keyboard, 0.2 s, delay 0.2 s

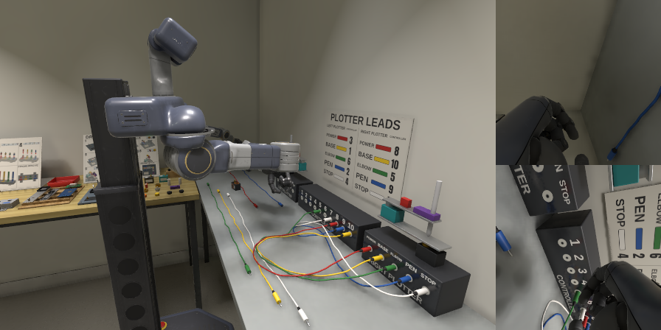R 144 385 949, 25 76 -60, 94 -3 35, 10, tips 17 29 107, 17 65 108, 6 43 74, -10 41 66, -21 39 60. L -82 381 1669, -19 75 64, -95 4 -32, 10, tips 18 -29 107, 17 -65 108, 6 -44 74, -10 -40 66, -22 -39 59. Base. Camera 486, 0 27 96, 100 1 0

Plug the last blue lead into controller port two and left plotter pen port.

R> a1 w3 L> a1 f3 w3 B 1 38 0.0
